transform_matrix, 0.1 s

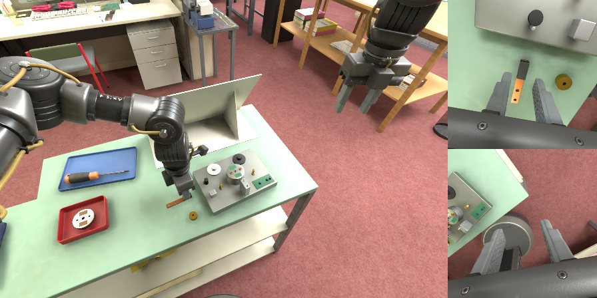R 556 -290 321, 0 0 -100, 0 -100 0, 50. L 471 138 50, 0 0 -100, -87 -49 0, 30. Base. Camera 128 2 649, 65 2 -76, 3 -100 0
right matrix: 1.000 -0.002 -0.001 0.556 -0.002 -1.000 0.001 -0.290 -0.001 -0.001 -1.000 0.321; gripper: 0.050
left matrix: 0.487 -0.873 -0.003 0.471 -0.873 -0.487 0.005 0.138 -0.005 0.000 -1.000 0.050; gripper: 0.030
base: 0.000 0.000 0.000

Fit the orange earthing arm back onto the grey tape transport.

right matrix: 1.000 -0.002 -0.001 0.556 -0.002 -1.000 0.001 -0.290 -0.001 -0.001 -1.000 0.322
left matrix: 0.490 -0.872 -0.002 0.471 -0.872 -0.490 -0.002 0.137 0.000 0.003 -1.000 0.047
